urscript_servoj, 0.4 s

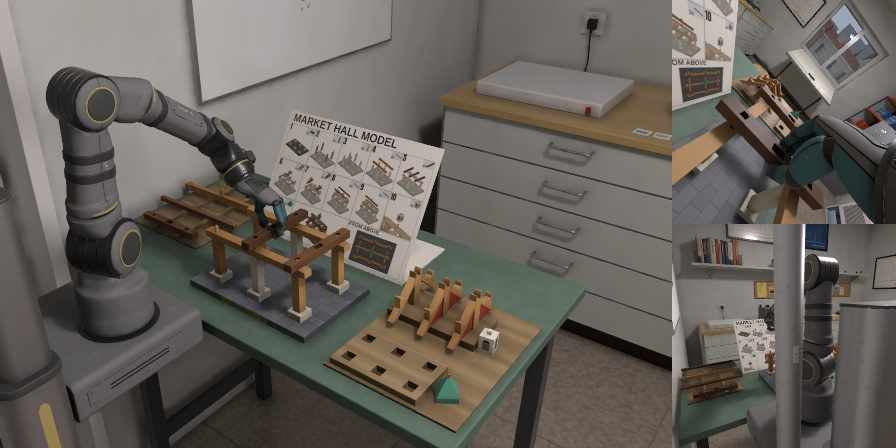R joints -21 -6 -19 131 -53 68 117, 354 -125 149, -1 -15 -99, 3 -99 14, 16, tips 13 25 104, 17 53 105, 4 53 106. Torso joints 508. Base. Camera -498 -949 803, 69 54 -48, 61 -79 0
servoj([-0.3706, -0.1086, -0.3354, 2.2937, -0.9197, 1.1796, 2.0504])
rq_move(206)
set_thumb([0.013, 0.025, 0.104])
set_index([0.017, 0.053, 0.105])
set_middle([0.004, 0.053, 0.106])
set_torso([0.508])
set_base([0.000, 0.000, 0.0000])

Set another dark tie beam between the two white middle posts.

servoj([-0.3673, -0.0927, -0.3380, 2.3075, -0.9233, 1.1490, 2.0724])
rq_move(252)
set_thumb([0.014, 0.037, 0.100])
set_index([0.017, 0.046, 0.103])
set_middle([0.003, 0.049, 0.103])
